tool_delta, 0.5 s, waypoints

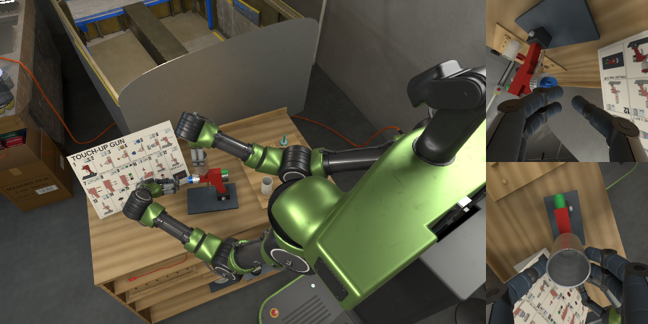R -166 878 707, 0 100 0, 3 -1 -100, 44, tips 0 -31 145, 12 30 146, -12 31 146. L -282 991 668, 54 54 65, -84 25 49, 11, tips 0 15 146, 12 -13 146, -12 -13 147. Base. Camera 2066, -1 79 61, 100 1 0

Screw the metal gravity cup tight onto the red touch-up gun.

R501499499501500560486t500511497i500491498m500487498 L500501500500500500501t500500500i500499500m500500500 B500500500
